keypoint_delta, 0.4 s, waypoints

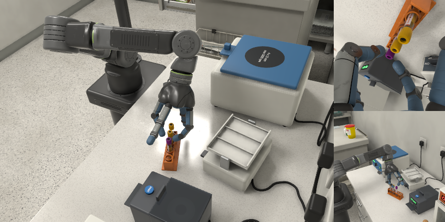R -48 623 563, -26 85 -46, 88 0 -48, 24, tips 0 -21 145, 110 0 133, 0 20 144, -110 0 133. Camera 1628, -6 69 73, 100 9 0

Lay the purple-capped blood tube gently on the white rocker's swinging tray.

R498525496493499503507499496t500497502i503500498m500505503r497500498
